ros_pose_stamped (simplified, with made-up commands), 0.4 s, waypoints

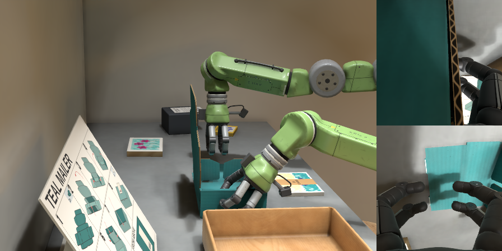R 579 -146 37, -5 15 -99, -26 95 16, 39, tips 19 -28 131, 18 27 130, -18 28 131, -18 -28 131. L 504 199 23, 64 18 -75, -27 96 0, 11, tips 18 15 128, 18 -12 127, -18 -12 127, -18 15 129. Base. Camera 353 1311 517, 20 -94 -26, -98 -21 2
right_pose: {position: {x: 0.5790, y: -0.1455, z: 0.0375}, orientation: {x: 0.133, y: -0.988, z: -0.080, w: 0.016}}
right_gripper: {position: 0.0395}
right_thumb: {thumb_x: 0.0186, thumb_y: -0.0281, thumb_z: 0.1306}
right_index: {index_x: 0.0184, index_y: 0.0273, index_z: 0.1300}
right_middle: {middle_x: -0.0184, middle_y: 0.0277, middle_z: 0.1305}
right_ring: {ring_x: -0.0184, ring_y: -0.0279, ring_z: 0.1305}
left_pose: {position: {x: 0.5036, y: 0.1990, z: 0.0232}, orientation: {x: -0.126, y: 0.927, z: 0.049, w: 0.349}}
left_gripper: {position: 0.0109}
left_thumb: {thumb_x: 0.0182, thumb_y: 0.0148, thumb_z: 0.1283}
left_index: {index_x: 0.0184, index_y: -0.0121, index_z: 0.1272}
left_middle: {middle_x: -0.0184, middle_y: -0.0124, middle_z: 0.1274}
left_ring: {ring_x: -0.0184, ring_y: 0.0147, ring_z: 0.1286}
base: {forward: 0.0000, left: 0.0000, turn_left: 0.000}

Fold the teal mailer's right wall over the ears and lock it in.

right_pose: {position: {x: 0.5794, y: -0.1481, z: 0.0289}, orientation: {x: 0.134, y: -0.988, z: -0.077, w: 0.011}}
right_gripper: {position: 0.0394}
right_thumb: {thumb_x: 0.0181, thumb_y: -0.0281, thumb_z: 0.1306}
right_index: {index_x: 0.0184, index_y: 0.0275, index_z: 0.1298}
right_middle: {middle_x: -0.0184, middle_y: 0.0281, middle_z: 0.1303}
right_ring: {ring_x: -0.0184, ring_y: -0.0278, ring_z: 0.1303}
left_pose: {position: {x: 0.5018, y: 0.1958, z: 0.0311}, orientation: {x: -0.130, y: 0.960, z: 0.036, w: 0.247}}
left_gripper: {position: 0.0566}
left_thumb: {thumb_x: 0.0182, thumb_y: 0.0369, thumb_z: 0.1383}
left_index: {index_x: 0.0184, index_y: -0.0397, index_z: 0.1416}
left_middle: {middle_x: -0.0184, middle_y: -0.0386, middle_z: 0.1408}
left_ring: {ring_x: -0.0184, ring_y: 0.0403, ring_z: 0.1424}
base: {forward: 0.0000, left: 0.0001, turn_left: 0.000}
